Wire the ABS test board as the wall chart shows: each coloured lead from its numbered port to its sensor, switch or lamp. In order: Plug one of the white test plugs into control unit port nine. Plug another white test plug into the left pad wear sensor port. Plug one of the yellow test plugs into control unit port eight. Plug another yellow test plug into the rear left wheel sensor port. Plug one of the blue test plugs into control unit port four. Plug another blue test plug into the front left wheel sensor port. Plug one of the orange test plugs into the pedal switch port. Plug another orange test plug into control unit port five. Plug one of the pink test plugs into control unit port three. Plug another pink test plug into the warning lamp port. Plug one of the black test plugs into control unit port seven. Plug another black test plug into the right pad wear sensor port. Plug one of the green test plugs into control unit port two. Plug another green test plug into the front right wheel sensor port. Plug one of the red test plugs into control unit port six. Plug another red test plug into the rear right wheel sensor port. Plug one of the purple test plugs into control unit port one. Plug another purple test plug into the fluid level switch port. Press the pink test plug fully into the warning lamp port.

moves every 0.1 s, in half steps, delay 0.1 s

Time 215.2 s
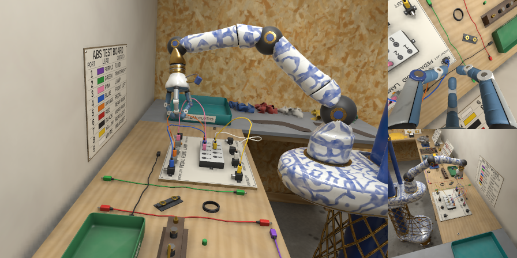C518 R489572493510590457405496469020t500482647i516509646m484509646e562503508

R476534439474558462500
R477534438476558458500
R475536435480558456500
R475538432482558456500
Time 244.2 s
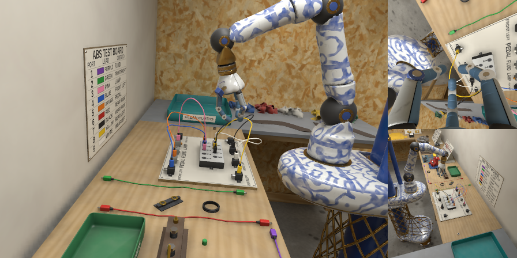C518 R539563475530595506437515576027t500478647i519511647m482510647e594474481

R493540447477434477500
R492568464477438470500
R493594483476442461500e393568503
R494612495474446455500e382590508
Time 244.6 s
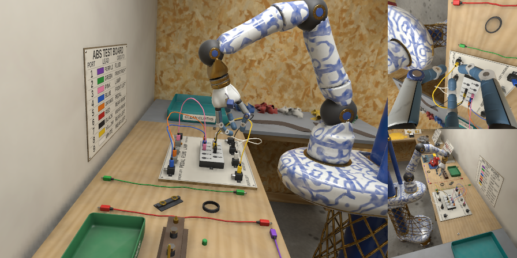C518 R538574465546588509415541534027t500478647i519511647m482510647e576485479

R494620499473450453500
R502618499475458459500
R507614500477468467500
R511600502484480480500
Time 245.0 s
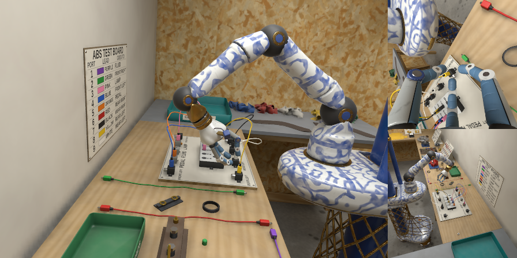C518 R538599465569571514429570495027t500478647i519511647m482510647e554509479

R513582505492492491500
R515560504
R509540503
R506522501
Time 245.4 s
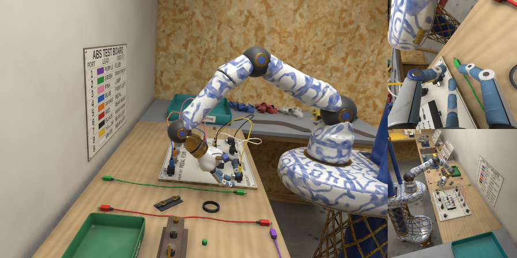C518 R541616465574566514435575486027t500478647i519511647m482510647e549518479

hold
hold
hold
hold
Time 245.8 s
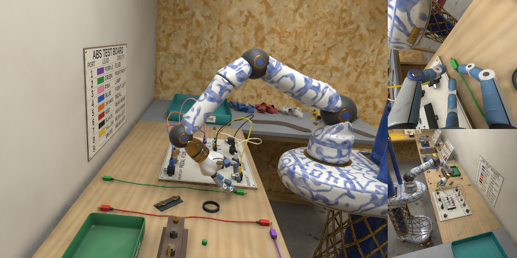C518 R541618465573567514435574487027t500478647i519511647m482510647e549518479

hold
R506506501
R512514504
R519522506
R523526506501500502500
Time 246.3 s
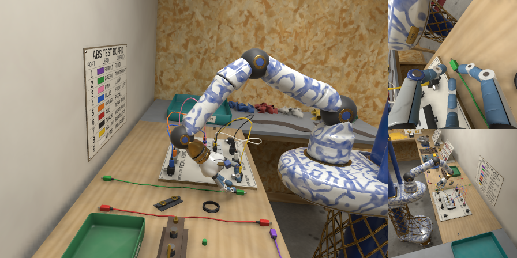C518 R543620466573567514435574487027t500478647i519511647m482510647e548519480

R523524506
R522520504
R517514503
R509506503
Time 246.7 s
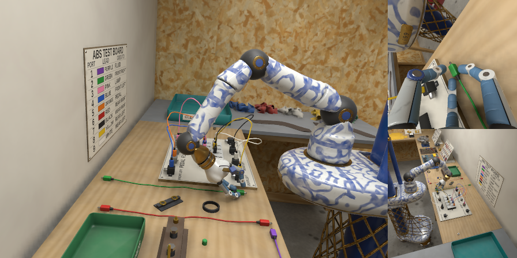C518 R548625467573567514434574487026t500478647i518510646m482510646e548519480

R504504502
Rm499502501
R503502501i501503501m499503501
R503502501502500499500i501504501
Rm498504501
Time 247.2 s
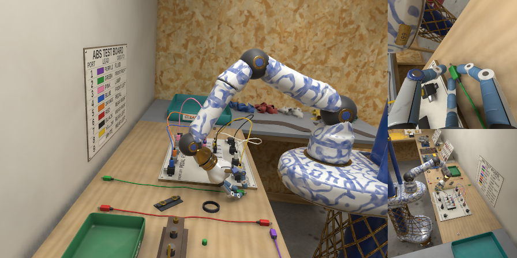C518 R549625467573567515434574487025t500478647i518508646m483509646e548519480

Rt500503500i499502501m501502501
Rt500505500i497500501m504500501
Rt500505500m504499501
Rt500505500i496500500m504499500
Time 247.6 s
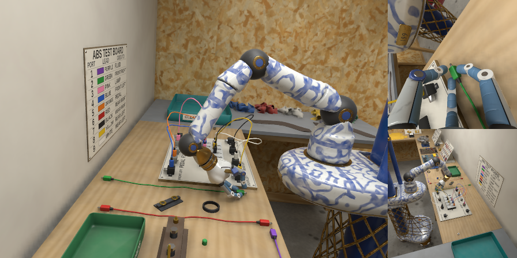C518 R549625467573567515434574487019t500483647i516507646m485507647e548519480

Rt500505500i495499500m505499500
Rt500505500i500502500m501501500
Rt500505500i500502500
Rt500504497i492498496m508497496
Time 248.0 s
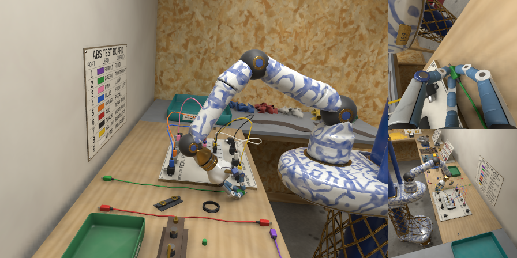C518 R549625467573567515434574487013t500488647i515507646m486507647e548519480

Rt500512493i481491490m519491489
Rt500518487i472486481m528485480
Rt500517489i472486480m528486479
Rm527487480
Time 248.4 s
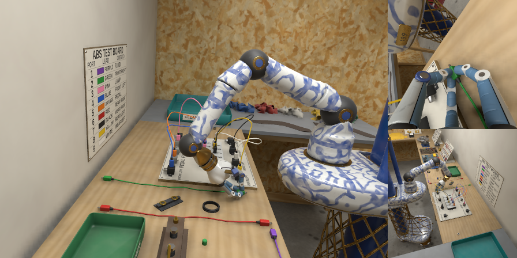C518 R549625467573567515434574487006t500493643i514504645m488504645e548519480

Ri472488480
Rt500514491
Rm527488480
R500496500
R500478500
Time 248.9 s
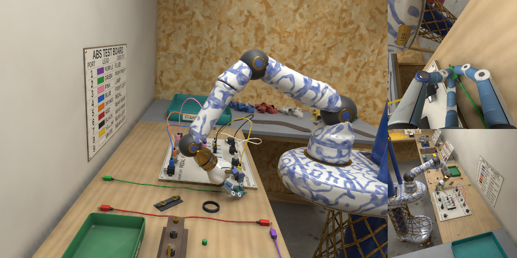C518 R549625467573567515434574487006t500493643i514504645m489504645e548519480

R501454502
R499430506505502507500t500514492i471489480
R495410511511506512500
R492390520518508519500
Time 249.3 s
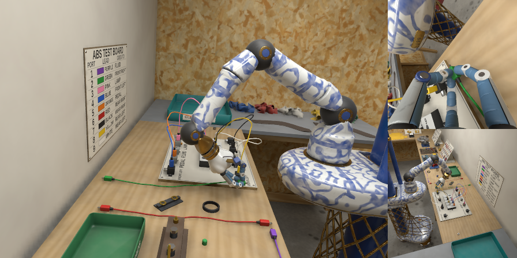C518 R548611469570570516430571491006t500493643i514504645m489504645e555506480

R489378530525512526500e577402503
R485372535529514531500t500513492i470489479m528489480
R482372541529516536500
R476390557534520542500
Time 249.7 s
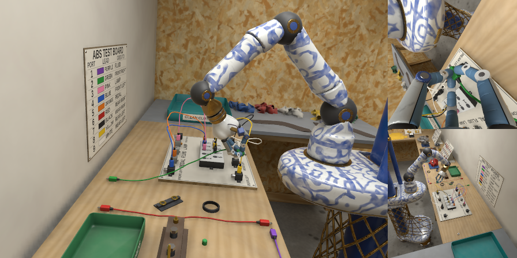C518 R544584476553581524415552512006t500493643i514505645m489505645e574485480

R467414576537526550500
R457450593535528556500
R451480606535528558500
R448496613532528561500
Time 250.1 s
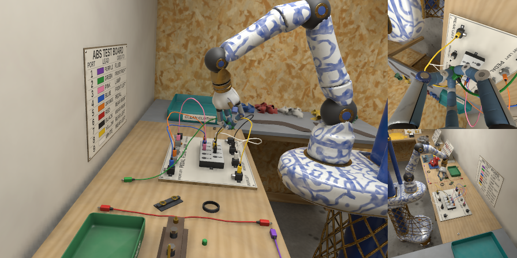C518 R535572496524589538408508539006t500493643i514504645m489505645e590476481

R448502613527528564500t500512493i469490478
R451512609523528566500
R455528601523526566500
R468566570518522563500m529489479
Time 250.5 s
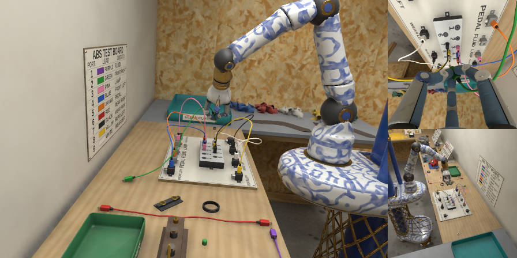C518 R523575520492585552427460555006t500493643i514505645m489505645e594474483

R481604537512516553500
R493616512508510536500
R499610498503504522500t500511494i468490477
R501590497e432546474
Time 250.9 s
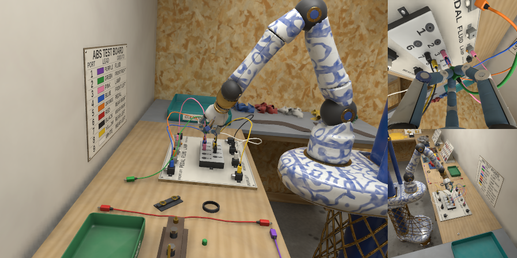C518 R521597525475577558447439559006t500493643i514505645m489505645e581481477

R501572497
R500552500
R500532500
R502516499
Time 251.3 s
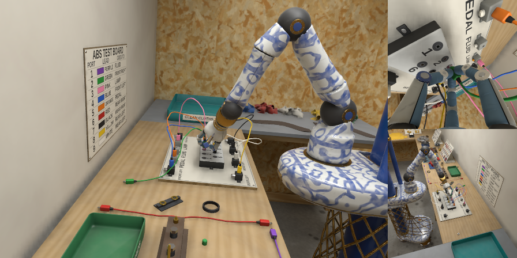C518 R521609525474577558447438558006t500493644i514505645m489505645e572488475

hold
hold
Rt500510494i467490476m530489478
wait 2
R500500500494500502500
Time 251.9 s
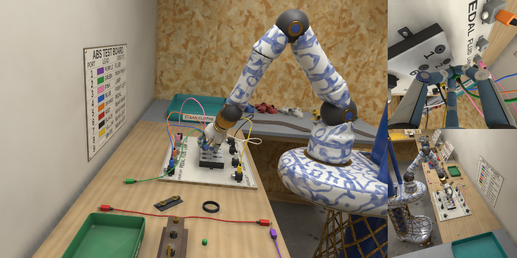C518 R521610525474577558447438558006t500493644i514505645m489505645e571488474

R502502499489500502500
R503506501492500503500t501509495i467491477
R501510502
R500512500
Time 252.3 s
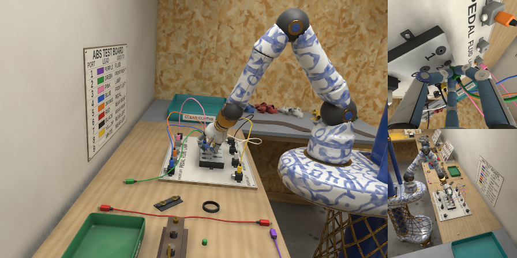C518 R521611524473580554448441562006t500493644i513505645m489505645e571488476

R500514500i467491476
R500516500
R500518500
R498522501t501508496m529489479
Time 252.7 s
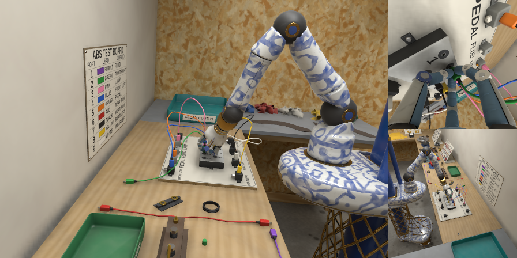C518 R521614524472579554449440561006t500494643i513506645m489505645e569490475

R498524501
R497520502t501506497
Rt500514491i473485481m527485481
R497506502t500513491m527485480
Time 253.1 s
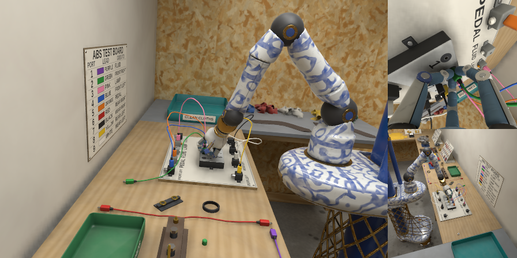C518 R522615524472579554449440561006t500495643i513507645m488506645e568491475

R497498502
Ri473486481
R498500501m527487481
Rm527488481
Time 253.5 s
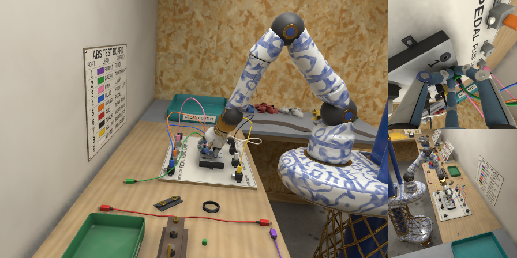C518 R521615524473580554448441562005t500494643i513505645m488504645e569491476

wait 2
Rt500507496i485493492m515493492
Rt500499500i499500500m501500500
Ri501500500m499500500
Rt500499500i501501500m499501500
Rt500498499i501501499m499501499
Rt500497500i502501500m499501500
Rt500490502i505504500m496504500
Rt500489503i504504501m495506501
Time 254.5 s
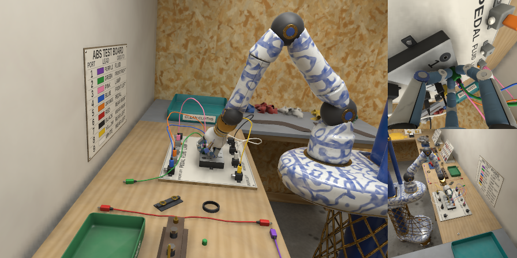C518 R521615524473580554448441562013t500490643i516507645m485506646e568491476

Rt500491503i502503501m497505501
Rt500491504i500501501m499502501
Rt500490504
R500500500t500489504
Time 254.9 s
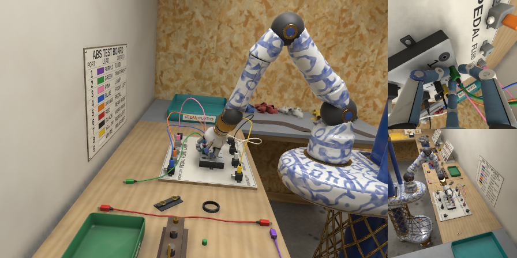C518 R521615525472580554448440562022t500485644i519510647m482511647e569491476

R504492492t500488505
R511476480t500487505
R517454472t500489504
R518434466t500497501
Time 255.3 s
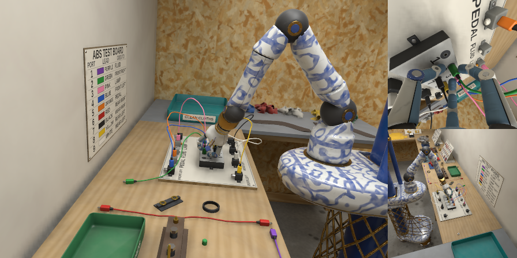C518 R523609521472580554448440561030t500473649i519510647m482511647e574486475

R520416462498502501500t500505498
R521398464495506503500t500506498
R505404465485514510500t500505498
R473426468470524523500
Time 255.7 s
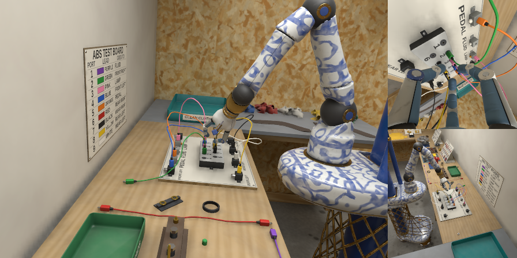C518 R526589513471581551454441567027t500477647i519510647m482510647e594474478

R443456466456534532500
R425480461450538534500
R419494459449540532500
R415498456446540532500
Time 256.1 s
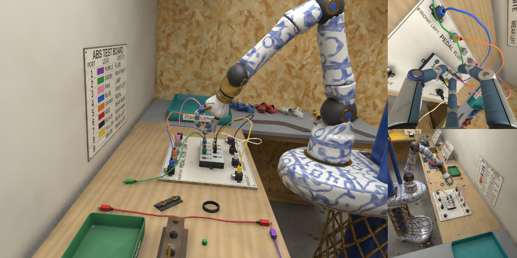C518 R511583504462587531488462592027t500478647i519510647m482510647e595474481

R415500456445540530500
R416500458445540525500
R415500456443538522500
R415500456441538521500
